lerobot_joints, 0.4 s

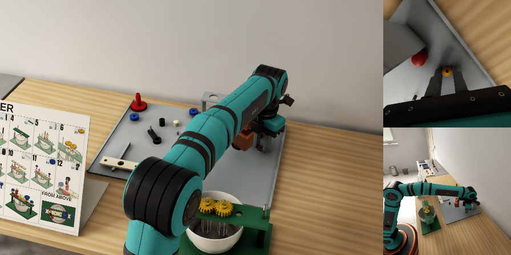R joints 9 21 81 0 78 -164, 854 -120 880, 0 0 -100, -41 -91 0, 23. Base. Camera -219 -282 1801, 74 26 -62, 33 -94 0
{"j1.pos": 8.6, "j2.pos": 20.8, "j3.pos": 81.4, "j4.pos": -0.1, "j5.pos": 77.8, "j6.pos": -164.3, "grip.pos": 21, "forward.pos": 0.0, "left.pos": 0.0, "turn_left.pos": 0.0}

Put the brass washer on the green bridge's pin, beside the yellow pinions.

{"j1.pos": 8.6, "j2.pos": 19.7, "j3.pos": 79.7, "j4.pos": 0.2, "j5.pos": 80.2, "j6.pos": -163.4, "grip.pos": 17, "forward.pos": 0.0, "left.pos": 0.2, "turn_left.pos": 0.0}
